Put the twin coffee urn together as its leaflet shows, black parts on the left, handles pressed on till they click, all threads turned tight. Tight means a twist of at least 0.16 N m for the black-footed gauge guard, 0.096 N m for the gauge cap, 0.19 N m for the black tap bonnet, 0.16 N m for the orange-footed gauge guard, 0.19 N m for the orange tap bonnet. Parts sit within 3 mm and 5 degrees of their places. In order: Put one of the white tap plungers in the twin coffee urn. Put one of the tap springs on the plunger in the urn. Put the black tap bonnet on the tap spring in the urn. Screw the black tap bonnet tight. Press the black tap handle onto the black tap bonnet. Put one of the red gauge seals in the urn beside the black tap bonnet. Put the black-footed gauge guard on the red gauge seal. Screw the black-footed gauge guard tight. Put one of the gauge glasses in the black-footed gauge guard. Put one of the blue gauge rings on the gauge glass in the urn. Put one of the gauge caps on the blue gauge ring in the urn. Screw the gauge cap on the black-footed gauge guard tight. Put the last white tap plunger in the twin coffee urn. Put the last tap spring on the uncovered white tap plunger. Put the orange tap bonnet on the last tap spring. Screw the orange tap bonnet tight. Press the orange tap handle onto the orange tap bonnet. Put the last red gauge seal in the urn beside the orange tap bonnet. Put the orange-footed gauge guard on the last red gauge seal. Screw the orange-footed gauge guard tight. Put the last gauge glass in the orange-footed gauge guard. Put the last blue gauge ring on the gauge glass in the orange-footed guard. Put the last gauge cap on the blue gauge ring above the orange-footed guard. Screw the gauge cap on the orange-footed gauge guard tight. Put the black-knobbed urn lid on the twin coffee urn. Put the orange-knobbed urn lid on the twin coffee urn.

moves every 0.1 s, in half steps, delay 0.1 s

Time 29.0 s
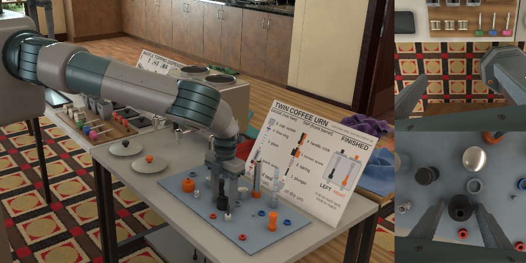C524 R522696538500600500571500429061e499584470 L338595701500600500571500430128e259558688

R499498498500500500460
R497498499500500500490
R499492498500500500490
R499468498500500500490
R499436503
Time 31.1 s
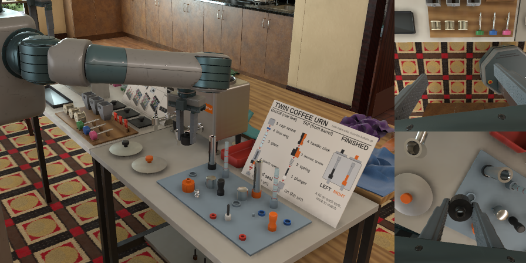C524 R489666603499600500586500449042e509579525 L338595702500600500571500430128e259558688

R435474622502488499500
R437474621502488499500
R436474619502488499500
R434474620502488499500e456492630
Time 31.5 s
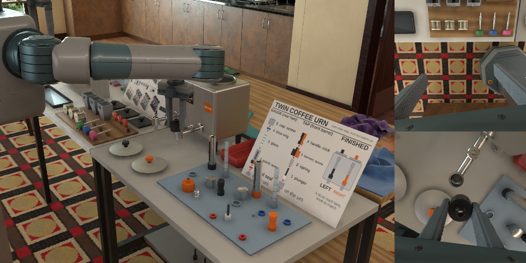C524 R480663621500600500589500455042e506579541 L338595702500600500571500430128e259558688

R434474620502488499500e449490629
R436474619502488499500e443490625
R436474619503488501500e436492624
R438478619503488501500
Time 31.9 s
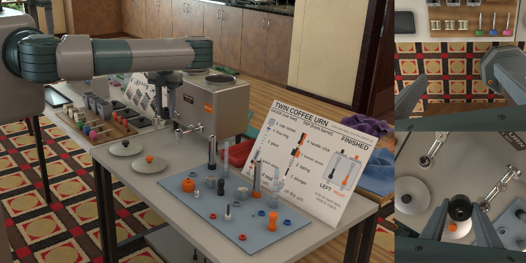C524 R469659641500600500592500461042e498577562 L337595702500600500571500430128e259557688

R444488604503488501500
R453500585502488499500
R471506553
hold
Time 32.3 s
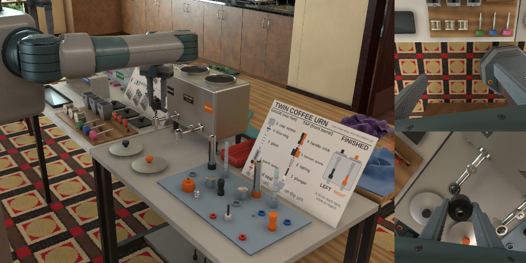C524 R459657660499600500595501468042e487577580 L337595702500600500571500430128e259557688

hold
R499498498
hold
hold
